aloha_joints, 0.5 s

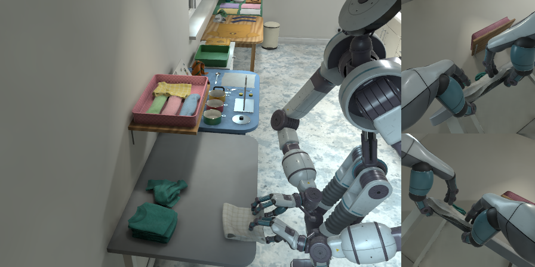R joints 45 14 -115 98 -66 -92 107, 372 185 735, 77 22 -60, 57 17 80, 32, tips 21 33 153, 30 85 155, 6 86 155. L joints -29 20 6 109 -14 27 31, 373 300 746, 76 -21 -61, -59 17 -79, 55, tips 21 -21 153, 30 -95 155, 6 -97 154. Torso joints 537. Base. Camera 456 1285 1892, 13 -82 -56, -99 -15 -1
[-0.508, 0.347, 0.109, 1.894, -0.243, 0.471, 0.535, 0.46, 0.021, -0.021, 0.153, 0.030, -0.095, 0.155, 0.006, -0.097, 0.154, 0.782, 0.250, -2.001, 1.703, -1.155, -1.614, 1.860, 0.27, 0.021, 0.033, 0.153, 0.030, 0.085, 0.155, 0.006, 0.086, 0.155, 0.537, 0.000, 0.000, 0.000]

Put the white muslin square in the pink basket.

[-0.520, 0.346, 0.114, 1.904, -0.242, 0.473, 0.534, 0.32, 0.022, -0.029, 0.152, 0.030, -0.088, 0.154, 0.006, -0.091, 0.154, 0.771, 0.251, -2.003, 1.708, -1.164, -1.621, 1.853, 0.24, 0.021, 0.033, 0.153, 0.030, 0.082, 0.155, 0.006, 0.083, 0.154, 0.537, 0.000, 0.000, 0.000]
